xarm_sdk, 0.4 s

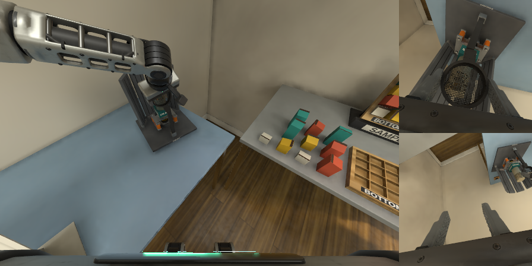R 537 -407 533, 53 46 -71, -64 76 1, 59. L 539 142 245, 53 23 -81, -59 79 -16, 79. Base. Head 0 50. Camera 117 0 537, 64 0 -77, 0 -100 0
right.set_servo_cartesian([537.1, -406.6, 533.2, 178.9, 44.4, -140.6])
right.set_gripper_position(456)
left.set_servo_cartesian([538.6, 142.3, 244.6, -169.2, 34.1, -137.4])
left.set_gripper_position(608)
base.move(0.0, 0.0, 0.0)
head.move(0.0, 49.9)

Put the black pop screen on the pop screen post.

right.set_servo_cartesian([537.0, -406.5, 533.3, 178.9, 44.4, -140.6])
left.set_servo_cartesian([536.3, 133.7, 245.2, -171.0, 36.8, -138.5])
left.set_gripper_position(532)
base.move(-0.1, 0.0, 0.0)
